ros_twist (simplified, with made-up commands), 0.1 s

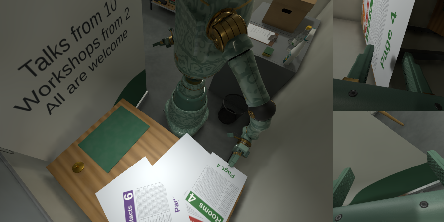R 162 -409 35, 79 -41 -45, -61 -59 -53, 110. L 40 619 9, 79 55 -28, -23 -16 -96, 44. Base. Camera 419 674 861, -15 -48 -87, -96 29 1

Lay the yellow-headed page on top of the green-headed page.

right_twist: {linear: {x: 0.000, y: 0.000, z: 0.000}, angular: {x: 0.00, y: 0.00, z: 0.00}}
right_gripper: {position: 0.110}
left_twist: {linear: {x: -0.017, y: -0.159, z: 0.015}, angular: {x: -0.04, y: 0.07, z: -0.16}}
left_gripper: {position: 0.044}
cmd_vel: {linear: {x: 0.000, y: 0.000}, angular: {z: 0.00}}
